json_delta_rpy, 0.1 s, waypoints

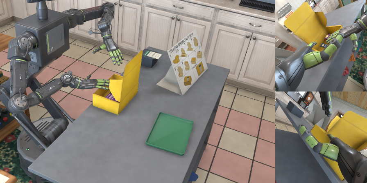R 402 -14 832, 43 31 -85, 66 53 53, 90, tips 116 43 47, 21 143 97, 4 153 102, -18 142 101, -44 119 89. L 370 162 958, 5 -8 -100, -84 54 -8, 90, tips 116 -43 47, 27 -143 97, 5 -154 102, -18 -145 97, -39 -123 85. Base. Camera 1172 -1337 1946, -30 76 -58, 90 42 8

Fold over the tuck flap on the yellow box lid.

{"right": {"position": {"x": -2.0, "y": -1.9, "z": -18.2}, "rotation": {"roll": 0.1, "pitch": 2.6, "yaw": -0.6}, "grip": 0.78, "thumb": {"thumb_x": 0.0, "thumb_y": 0.2, "thumb_z": -0.4}, "index": {"index_x": 0.3, "index_y": -9.1, "index_z": 9.0}, "middle": {"middle_x": -0.1, "middle_y": -0.2, "middle_z": -0.1}, "ring": {"ring_x": 2.5, "ring_y": 2.4, "ring_z": -3.5}, "little": {"little_x": 2.3, "little_y": -1.5, "little_z": 1.5}}, "left": {"position": {"x": 1.4, "y": 1.0, "z": 0.1}, "rotation": {"roll": 0.1, "pitch": -0.2, "yaw": 0.5}, "grip": 0.93, "thumb": {"thumb_x": 0.0, "thumb_y": 0.0, "thumb_z": -0.1}, "index": {"index_x": 0.1, "index_y": -0.6, "index_z": -0.5}, "middle": {"middle_x": -0.2, "middle_y": 0.1, "middle_z": 0.1}, "little": {"little_x": -0.6, "little_y": 0.2, "little_z": 0.5}}, "base": {"forward": 0.1, "left": -0.3, "turn_left": 0.0}}
